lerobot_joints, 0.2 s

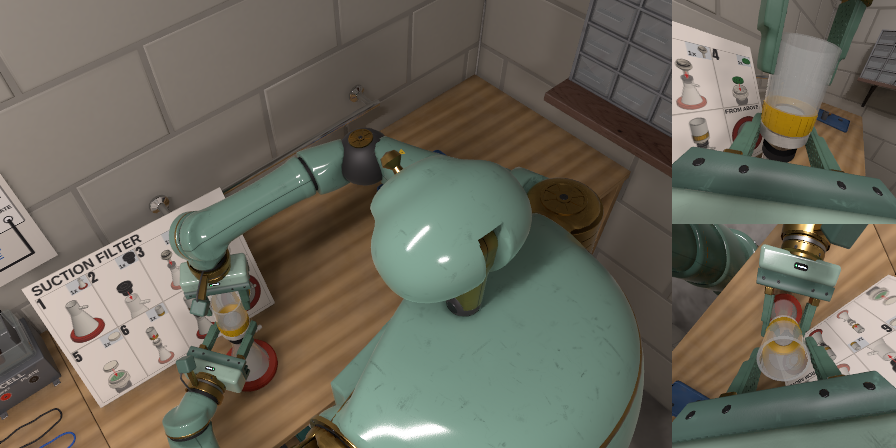R joints 90 -4 -97 68 119 -99 142, 463 72 244, 1 -1 -100, 62 78 0, 58. L joints 9 16 -17 86 -85 58 -110, 464 69 169, 43 -90 1, -90 -43 1, 56. Torso joints 431. Camera -132 327 1187, 47 -43 -77, -73 -68 -7
{"right_j1.pos": 90.0, "right_j2.pos": -4.1, "right_j3.pos": -97.0, "right_j4.pos": 68.3, "right_j5.pos": 119.4, "right_j6.pos": -99.3, "right_j7.pos": 141.7, "right_grip.pos": 53, "left_j1.pos": 8.9, "left_j2.pos": 16.4, "left_j3.pos": -16.9, "left_j4.pos": 85.5, "left_j5.pos": -84.6, "left_j6.pos": 58.5, "left_j7.pos": -110.4, "left_grip.pos": 51, "t1.pos": 430.8}

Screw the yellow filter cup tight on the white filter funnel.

{"right_j1.pos": 89.9, "right_j2.pos": -4.1, "right_j3.pos": -96.9, "right_j4.pos": 68.0, "right_j5.pos": 119.2, "right_j6.pos": -98.7, "right_j7.pos": 142.2, "right_grip.pos": 48, "left_j1.pos": 8.6, "left_j2.pos": 15.9, "left_j3.pos": -16.9, "left_j4.pos": 85.1, "left_j5.pos": -85.0, "left_j6.pos": 57.3, "left_j7.pos": -110.6, "left_grip.pos": 43, "t1.pos": 430.4}
